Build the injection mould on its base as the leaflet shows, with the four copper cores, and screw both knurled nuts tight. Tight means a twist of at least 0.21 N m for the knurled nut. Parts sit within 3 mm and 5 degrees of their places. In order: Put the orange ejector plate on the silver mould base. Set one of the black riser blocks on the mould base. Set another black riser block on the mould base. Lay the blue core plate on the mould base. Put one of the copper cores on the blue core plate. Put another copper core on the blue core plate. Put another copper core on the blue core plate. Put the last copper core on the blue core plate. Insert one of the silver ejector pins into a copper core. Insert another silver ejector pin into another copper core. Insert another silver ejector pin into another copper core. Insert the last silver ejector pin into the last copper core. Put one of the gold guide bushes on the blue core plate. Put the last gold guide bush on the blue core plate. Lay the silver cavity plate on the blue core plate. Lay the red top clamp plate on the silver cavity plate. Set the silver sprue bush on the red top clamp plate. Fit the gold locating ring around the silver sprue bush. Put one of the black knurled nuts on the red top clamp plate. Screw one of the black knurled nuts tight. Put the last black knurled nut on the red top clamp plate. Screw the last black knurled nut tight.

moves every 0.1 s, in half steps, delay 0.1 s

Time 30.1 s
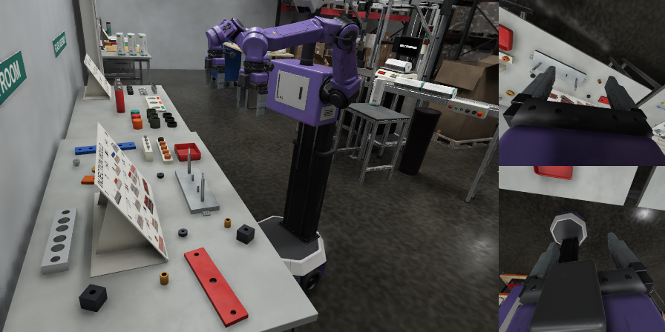C526 R466582634500600500437500578094e482523716 L507576520500600500563500422094e583509555

hold
Le491494518
Le475488544
Le459486570
Le446488586
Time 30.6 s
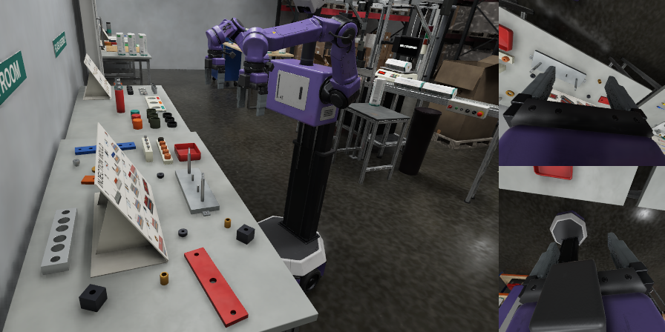C526 R466582633500600500437500578094e482523716 L507576520500600500563500422094e582508557

Le440496591
L500498500e437504591
Le434514586
R496498501 L505498496e437520578
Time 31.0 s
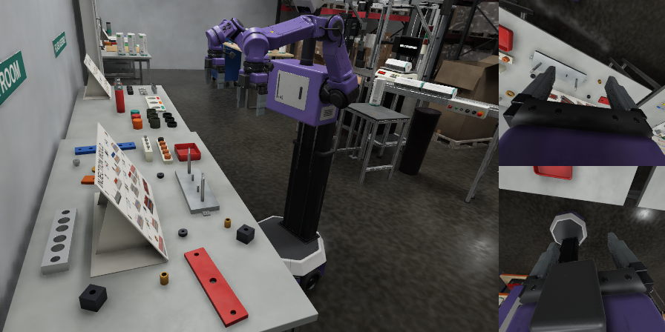C526 R465582634500600500437500578094e482523716 L507576520500600500563500423094e571507573

R481496502500504500500e488514502 L515498487e455518558
R457494507500510500500e477528504 L536498475e481508531
R424490511500520500500e463544502 L562500456e508494506
R396486516500530500500e456554500 L588500440e527484488
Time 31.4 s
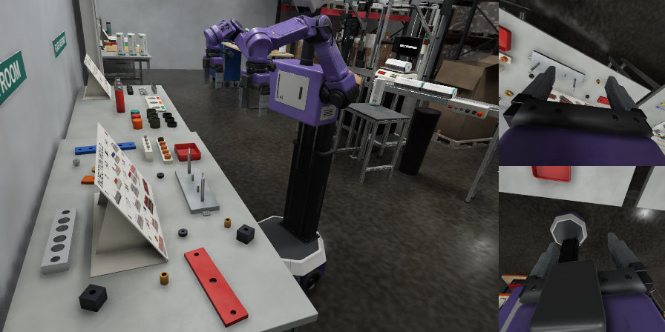C526 R461582634500600500440500580094e480526716 L511576517500600500563500422094e566509580

R379484520500540500500e456550494 L609502428e537480479
R370484522500546500500e467532486 L621504423
R371484523501550502500e478512477 L631502426
R373482522501552502500e484498469 L634502430
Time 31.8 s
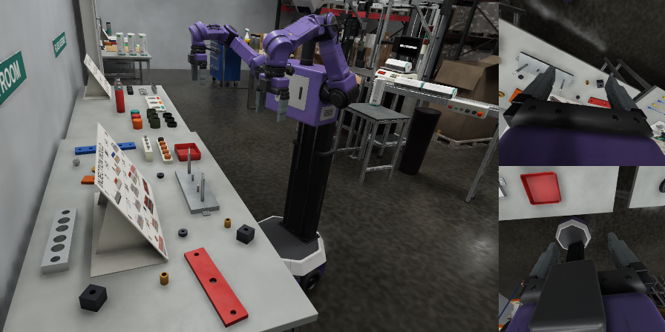C526 R444580637501600500456501590094e475531715 L526576508499600500563500422094e570507578

R376482522501552502500 L640502436
R374482521500552503500 L640502444
R370482522500552503500 L644504451
R370482522500550503500 L644504461e549484490
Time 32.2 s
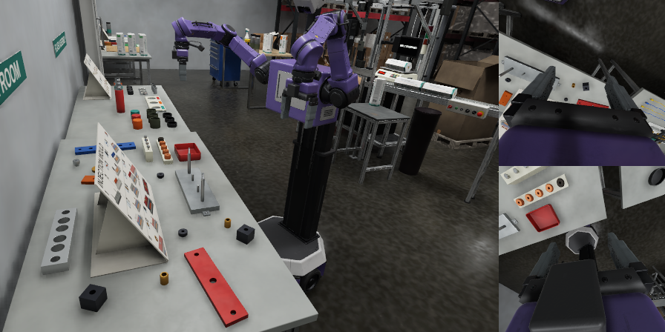C526 R425577640501600500481500598094e472531710 L547576498499600500563500422094e578504574

R379482520500542503500 L648504471e527490501
R395484517500534503500 L650502480e503496510
R418488514500524503500 L650502487e490500513
R440490509500516503500 L651500494e486502511
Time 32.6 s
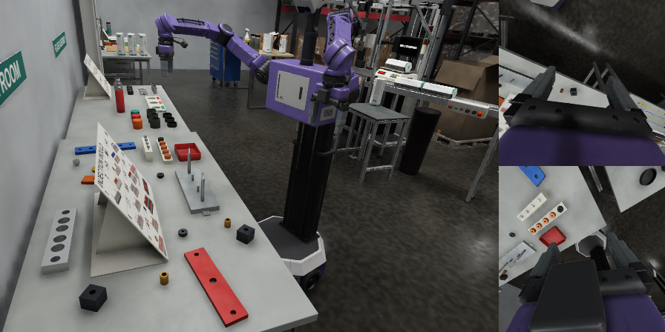C526 R406574643501600500505500600094e469530697 L572577493499600500563501422094e584502573

R458492506501510502500 L652500502e489502506
R471494503 L647500508e487506500
R483496501 L631500511e481508495
L610500510e485508492
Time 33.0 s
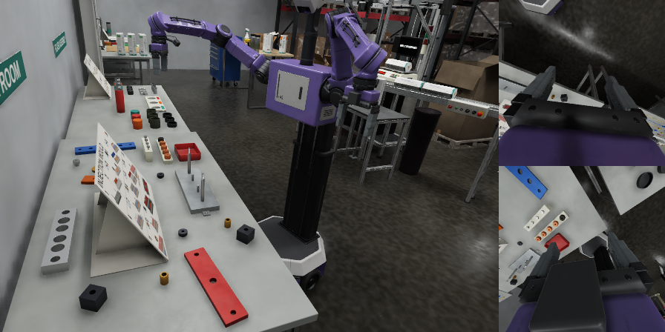C526 R401573644501600500509500600094e467530693 L592577493499600500563501422094e583502574

L583500509e487506490
L559500508e491506489
L542500507e490506490
L529500504e489506493
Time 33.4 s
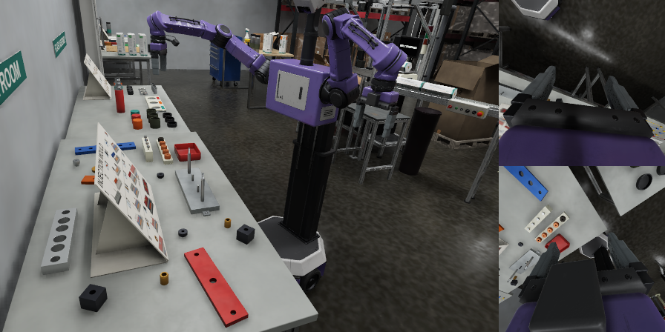C526 R400573644500600500509500600094e467531692 L605577495499600500563500422094e581503573

L518500500
hold
hold
hold
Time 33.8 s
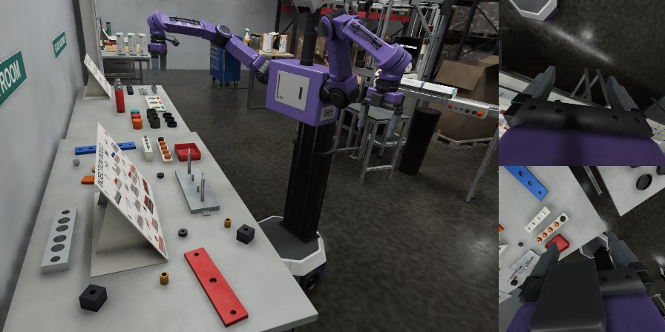C526 R400573644500600500509500600094e467531692 L608577495500600500563500422094e580503572

hold
B501500504
B503500512
L500500500 B505500523
R499500496 L502502499 B508500535
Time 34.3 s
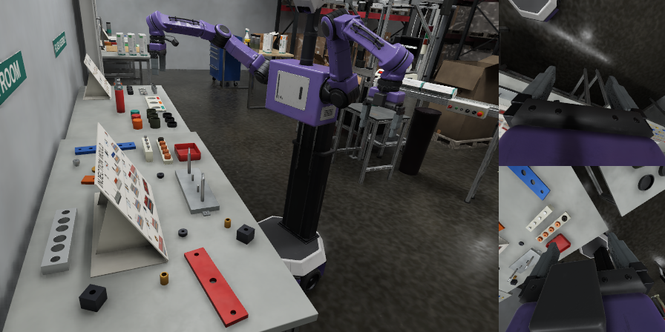C526 R399573638500600500506500600094e465531688 L612577495500600500565500424094e582503571

R501500494 B510500546
L503502497 B512501555
R502500496 B514501563
R502500496 L503500500 B516501570
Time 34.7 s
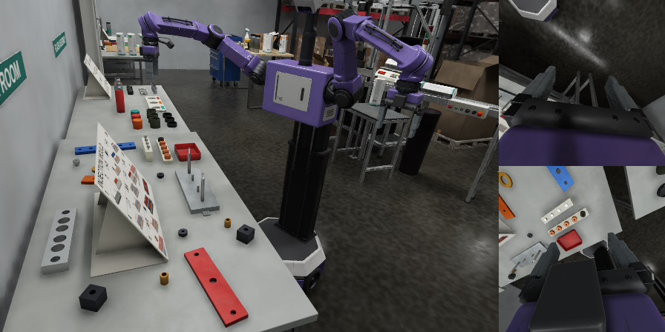C526 R399573607500600500491500600094e457531667 L631577498500600500576500435094e590503569

L503500500 B518501576
B519501581
B519501584
B519502585
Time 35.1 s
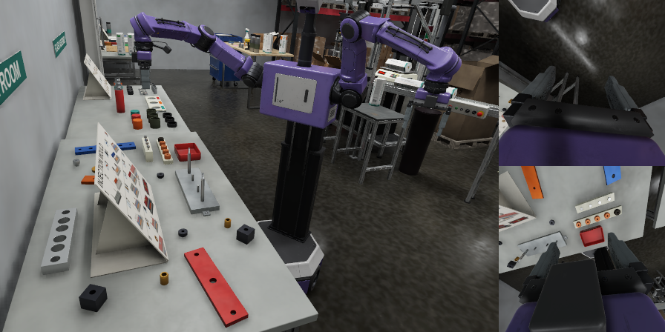C526 R405574568500600500472500596094e451531642 L654577506500600500587500451094e598503568

B519502584
B518502581
B517501577
B517501572
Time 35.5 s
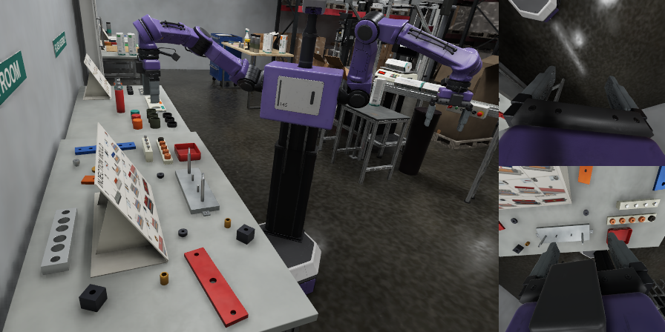C526 R427573519500600501448499585094e452531598 L683577524500600500597500475094e614503569

B516501566
B513501558
B511501549
R498498504 B509501538
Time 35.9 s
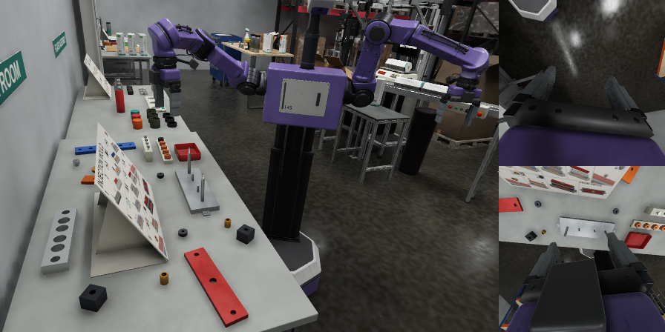C526 R447574490500600501434499575094e458531572 L698577539500600500600500492094e623503572

R497498505 L498498501 B506501527
B503500516
R494500505 L496498498 B503500504
B507500491
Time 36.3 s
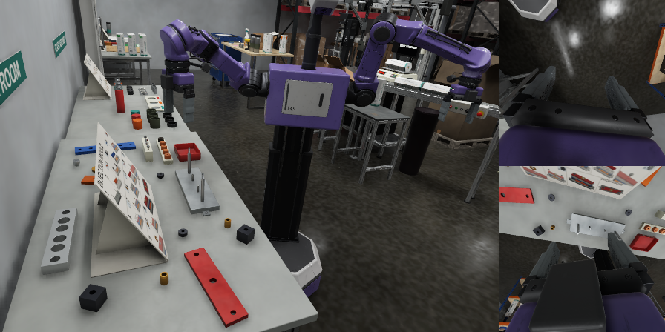C526 R454573482500600501430499572094e461531565 L702577544500600500600500498094e626503573

B515500477
R496502498 L498500494 B525500463
B535499449
R495506494500502500500 L495502488 B543498437
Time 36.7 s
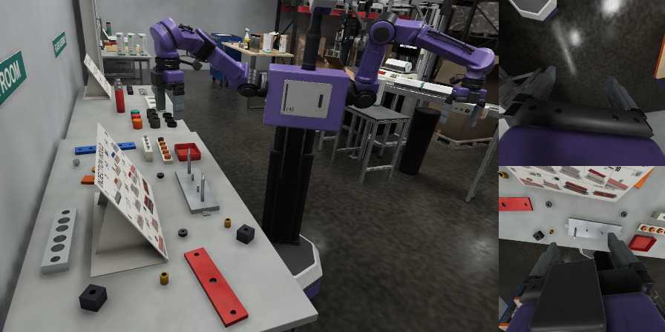C526 R441573485500600500437500578094e455531566 L694577524500600499599500489094e620503559

L494500492 B549497429
B553497424
R495500504 L494498499 B556496419
B557496417
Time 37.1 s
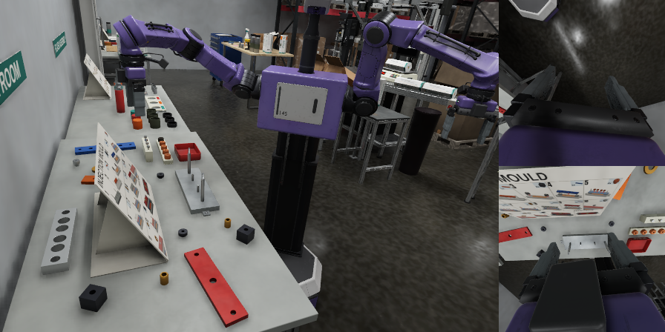C526 R412573493500600500455500589094e443531570 L668577478500600500595500469094e603503529

B557496419
B554496424
B550496429
B544497437
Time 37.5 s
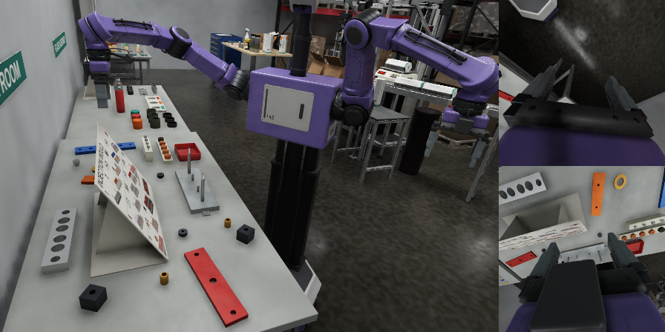C526 R388574506500600500473500596094e435531575 L635578441500600500587500451094e585503507

R503496503 B536498449
R504496502 L507498505 B527498462
R506496501 B518499475
L509500505 B509499489
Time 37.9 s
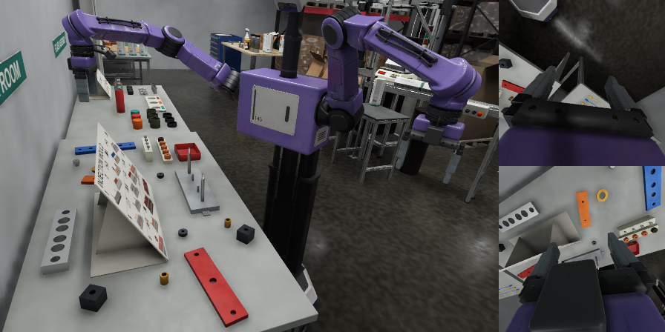C526 R371574519500600500488500599094e427531581 L607577419500600500579500439094e564503489

R507496499500498500500 L509500505
R507496499
hold
R499500498500500500500
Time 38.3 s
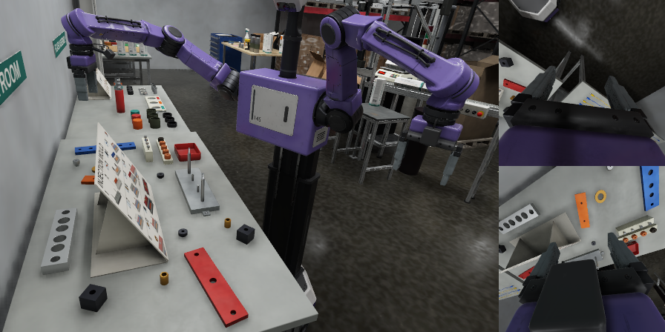C526 R372573519500600500487500599094e427531581 L608577420500600500579500438094e563503488

hold
R497502500
hold
hold
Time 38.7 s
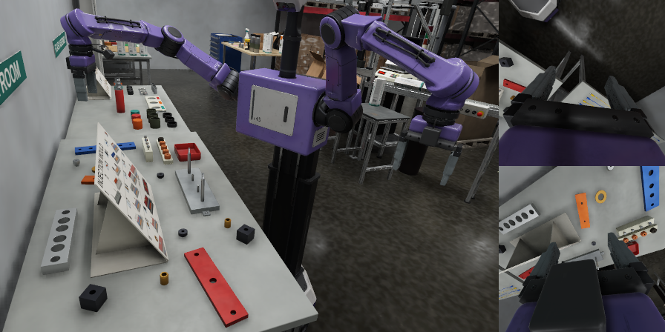C526 R371573519500600500487500599094e427531581 L607577419500600500579500438094e564503488

hold
hold
hold
R500518500500500500474 B500500500
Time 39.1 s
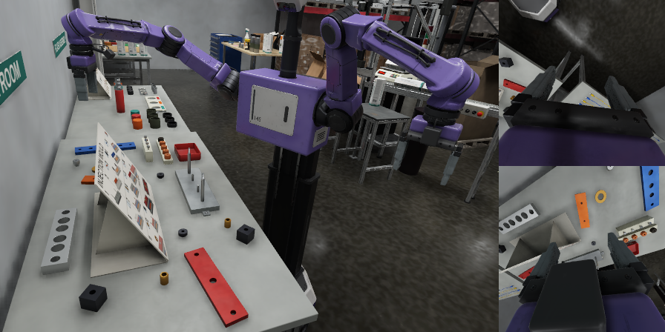C526 R371573519500600500487500599094e427531581 L607577419500600500579500438094e564503488

R500538500
R500572503
R500602503
R498628504e478540526
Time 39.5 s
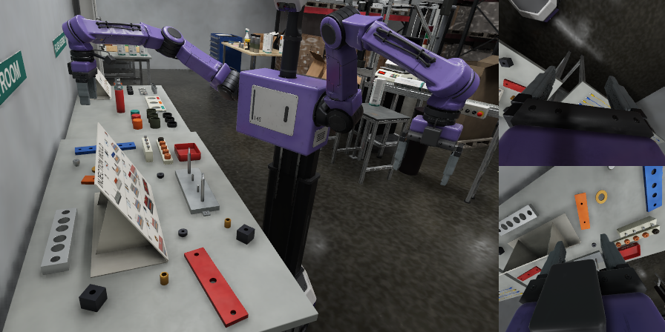C526 R371579519500600500487500599068e426532582 L608577419500600500579500438094e564503488

R498642504e475546523
R498648504e476548518
R500650503e478548511
R500650503e477552504
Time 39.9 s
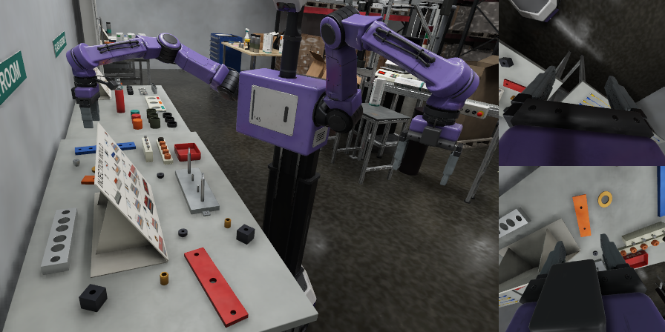C526 R371604519500600500487500599068e422540586 L607577419500600500579500438094e564503488

R500652503
R498652504
R498648504
R500634503
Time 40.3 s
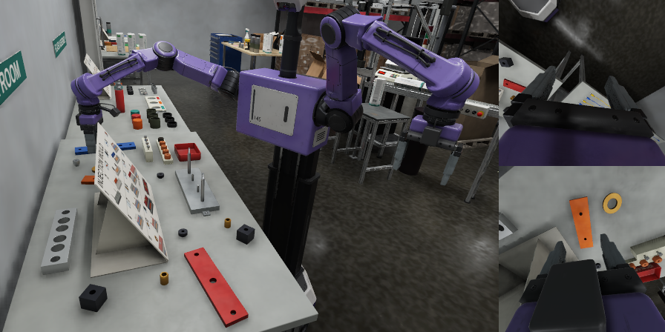C526 R371627520500600501487499599068e419547584 L607577419500600500579500438094e564503488

R500614503e488546482
R500586500498502501500
R500562500
R500540500
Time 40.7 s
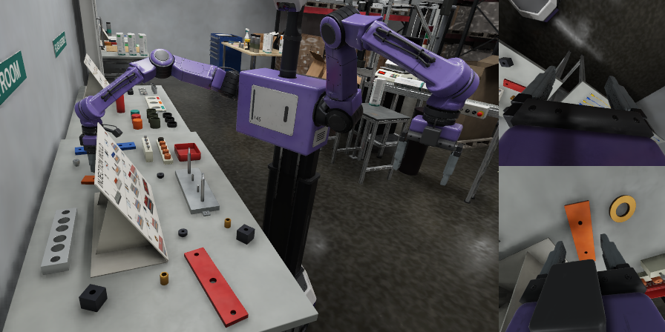C526 R371642520500600500488500599068e417553581 L607577419500600500579500438094e564503488

R500526500
R500518500
R500512500
hold
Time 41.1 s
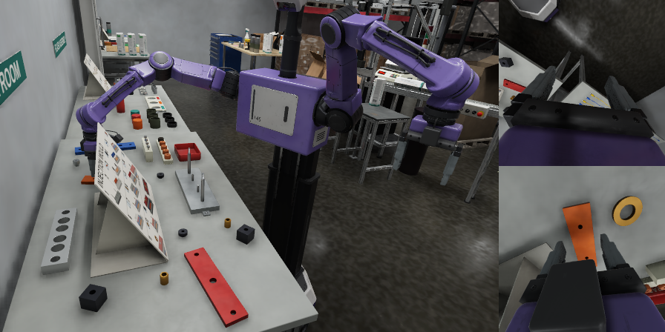C526 R371646520500600500488500599068e417555580 L607577419500600500579500438094e564503488

hold
hold
hold
R500516500
R501530502500498500500
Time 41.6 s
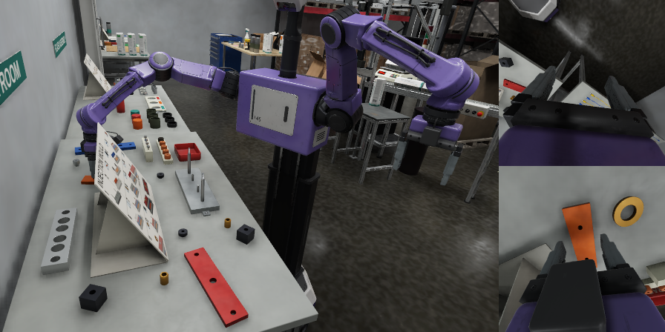C526 R371647520500600500488500599068e417555580 L607577419500600500579500438094e564503488

R501542502
R498542501
R498536501
R500526500500500500500
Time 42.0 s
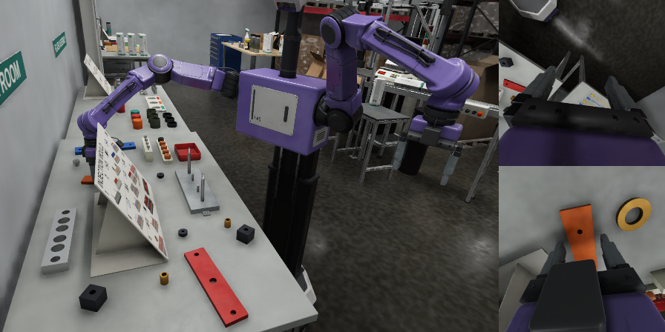C526 R371652520500600500487500599068e417557579 L607577419500600500579500438094e564503488

R501520502
R500514500
hold
hold
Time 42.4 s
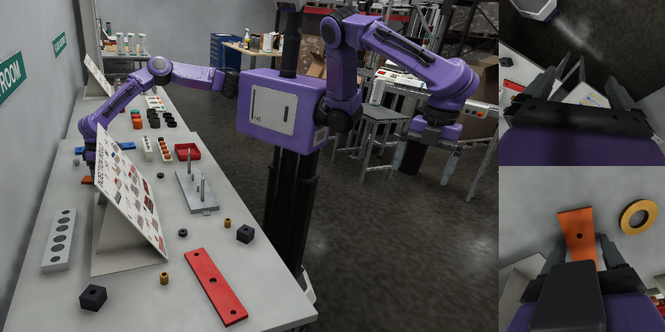C526 R371655520500600500487500599068e416559577 L607577419500600500579500438094e564503488

hold
hold
R500500500500500500460
R500500500500500500460
R501500502500500500460
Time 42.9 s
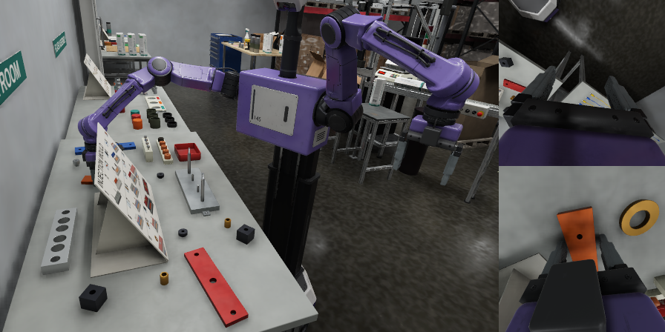C526 R371656520500600500487500599050e416559577 L607577419500600500579500438094e564503488

R501500502500500500490
R500500500500500500490
R500500500500500500490
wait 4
R503484503500498500500
R509466505500494500500e499484521
R529442520500486500500e503466557
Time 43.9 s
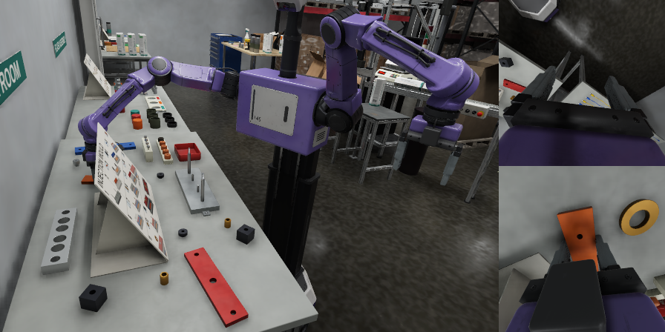C526 R371655520500600500487500599050e416559578 L607577419500600500579500438094e564503488

R555426535500474500500e505456581
R579420551502464499500e511460610
R595422559502454499500e518470625
R601432559502450499500
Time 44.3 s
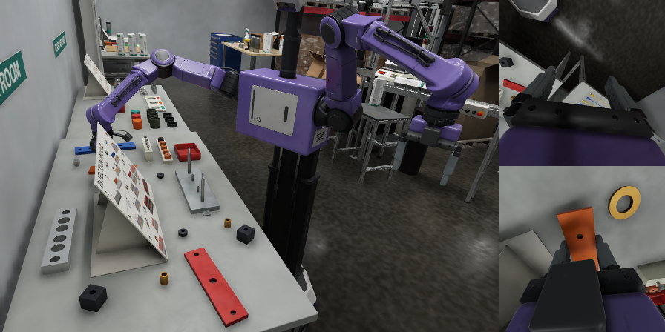C526 R378645526499600500474500597050e417553588 L607577419500600500579500438094e564503488

R601440556500446497500
R599446548500446497500
R597450542502444499500
R595454536502444499500
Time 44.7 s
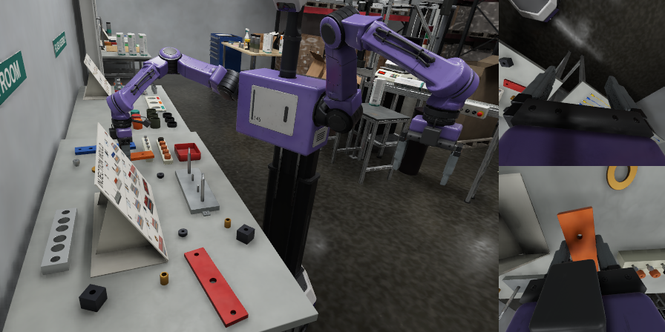C526 R395635535500600500446500584050e422554611 L607577419500600500579500438094e564503488

R594456532502444499500
R591458526502444499500
R591458518502446499500
R590460511502446499500
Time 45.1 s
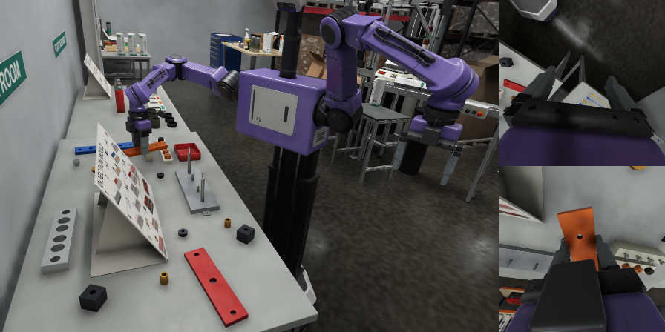C526 R407629539500600500426500568050e424561620 L607577419500600500579500438094e564503488

R592460504502444499500
R591462494502444499500
R592462489502444499500e495486494
R591464479502444499500
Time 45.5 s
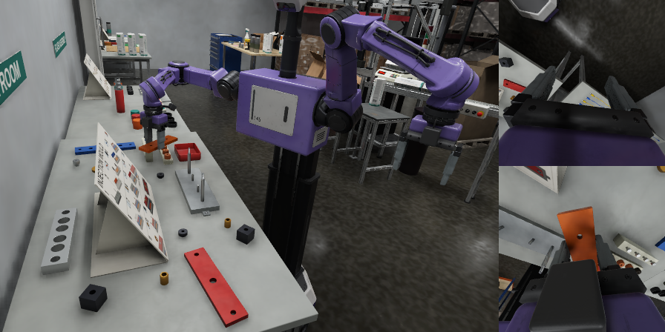C526 R422622539500600500409500541050e426566623 L607577419500600500579500438094e564503488

R591466472500446500500
R589466460500446500500
R590468452500446500500
R589470442502444499500
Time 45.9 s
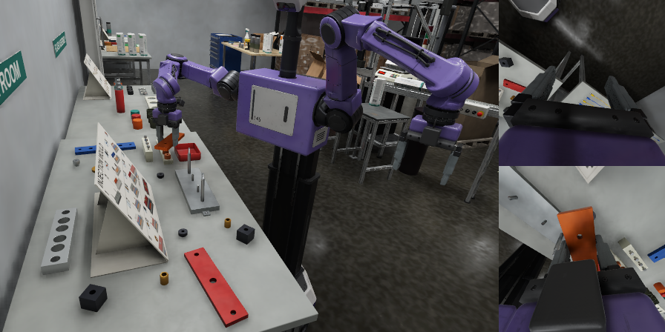C526 R436617534499600500401499513050e424555617 L607577419500600500579500438094e563503489

R593472433502444499500
R597474422500444497500
R599478413499446498500
R600488407499450498500
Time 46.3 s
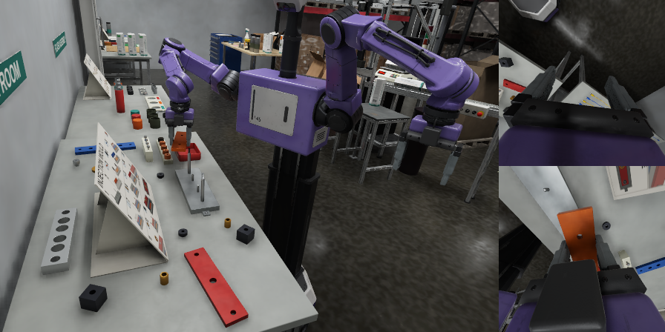C526 R448614525499600501401499488050e423543605 L607577419500600500579500438094e563503489

R594500409499456498500
R575518428499468498500
R552538449499478498500e502498415
R530570473
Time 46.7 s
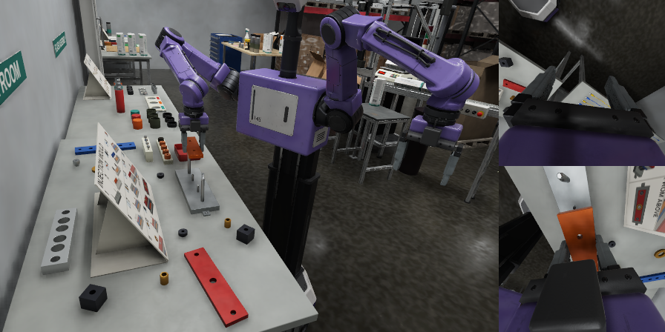C526 R462615512499600501406499465050e426532582 L608577419500600500579500438094e563503489

R512598490499494498500
R505614496
R500614500e485548453
R502594499
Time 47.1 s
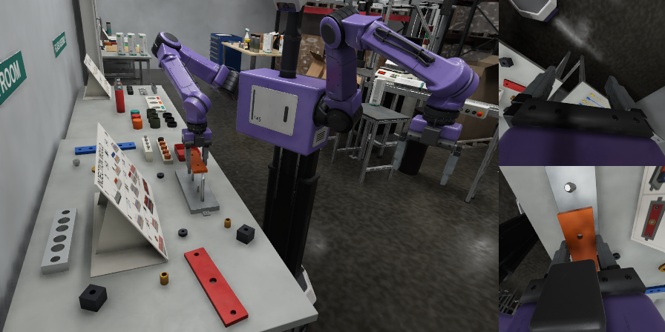C526 R463631510500600501407500463050e424537573 L607577419500600500579500438094e564503488

R500572500
R500548500
R500532503
R498520501
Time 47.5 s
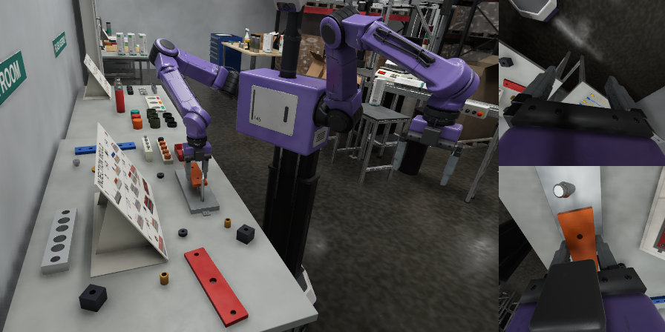C526 R463641510500600500407500463050e423542569 L607577419500600500579500438094e564503488

R500512500
R500506500
hold
hold
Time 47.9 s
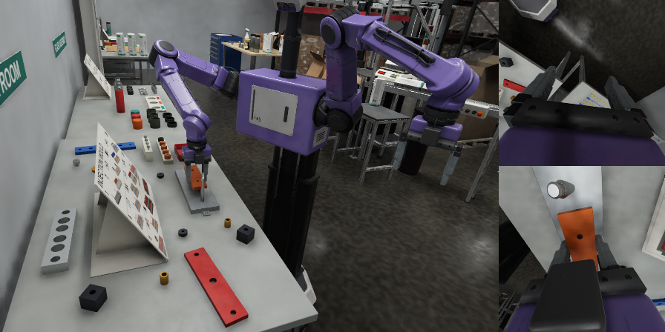C526 R463642510500600500407500463050e423543569 L607577419500600500579500438094e564503488

hold
R500506500
R503512500
R503518500
R503520500
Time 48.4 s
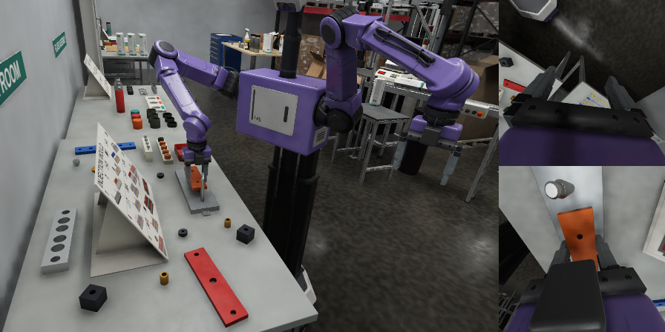C526 R463644510500600500407500463050e423543568 L607577419500600500579500438094e564503488

R501526502
R498530501
R500528503e495522491
R500524503e495520494
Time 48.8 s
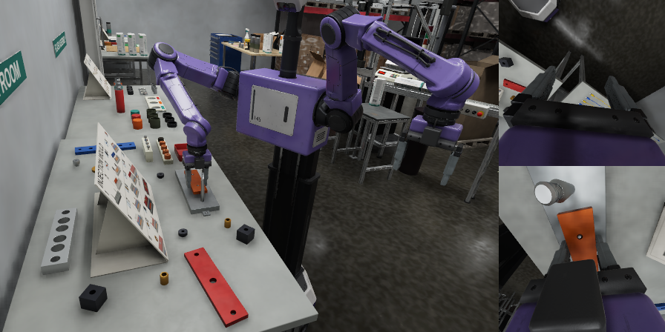C526 R464648510500600500407500463050e423545566 L607577419500600500579500438094e564503488

R501518502e496516493
R498514501500500500500e499510493
hold
hold
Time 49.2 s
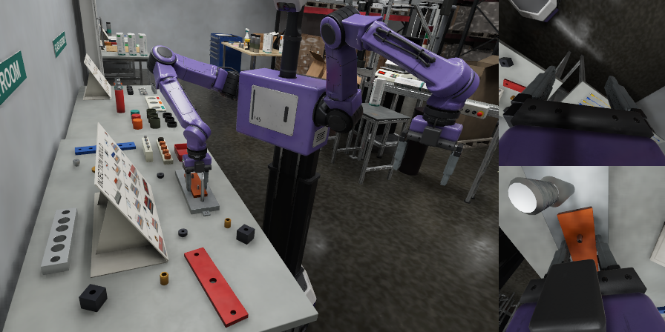C526 R464651510500600500407500463050e422547565 L607577419500600500579500438094e564503488

hold
hold
R500498500500500500500
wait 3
R500500500500500500514
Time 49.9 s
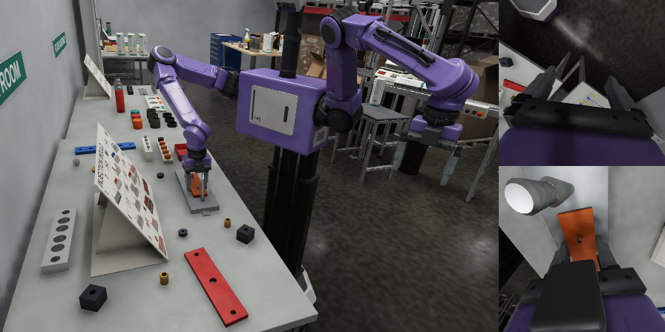C526 R464651510500600500407500463050e422547565 L607577419500600500579500438094e564503488

hold
hold
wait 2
R498488501
R500470503
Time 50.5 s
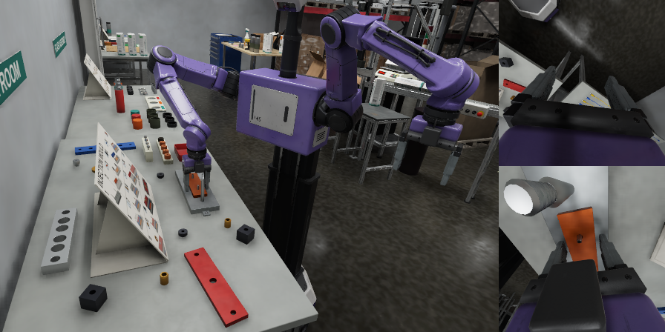C526 R464650510500600500407500463064e422547565 L607577419500600500579500438094e564503488

R501436502
R500406500e506456542
R502390499500498500500e508452548
R503392497
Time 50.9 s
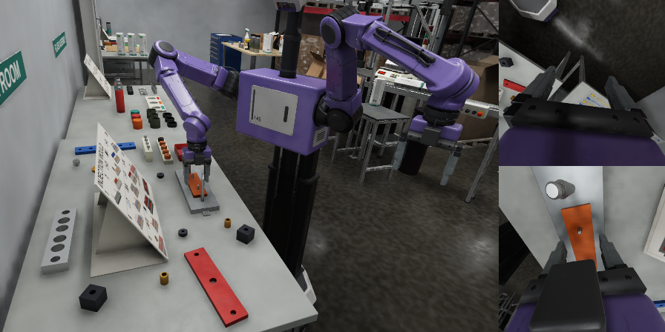C526 R463639510500600500407500463064e423541570 L607577419500600500579500438094e564503488

R516404482500494500500
R532416460500490500500
R550430432502484499500e534468438
R568442407502478499500e543474407
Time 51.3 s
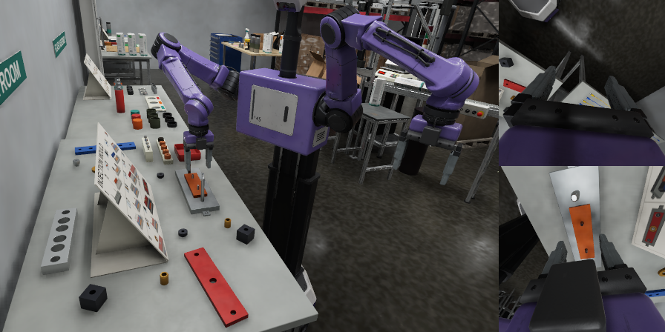C526 R467625506500600500409500459064e426535570 L607577420500600500579500438094e563503488

R581456391502470499500e550486388
R589468382500466500500e558498379
R592476379500464500500e564510377
R594484378499462498500e570520380
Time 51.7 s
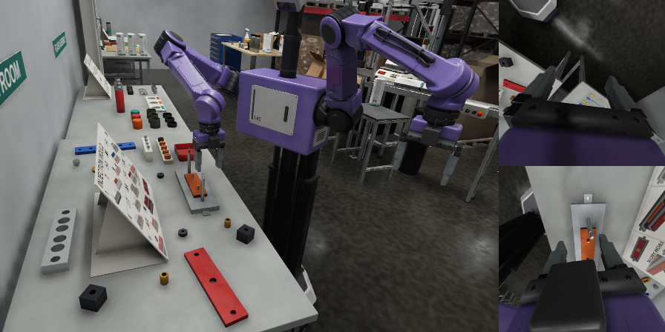C526 R479619489500600501417500445064e434533552 L607577419500600500579500438094e563503488

R594492375499460498500e575530383
R594500375499460498500e582540388
R594506375497462500500e588548393
R593514377497464500500e593558399
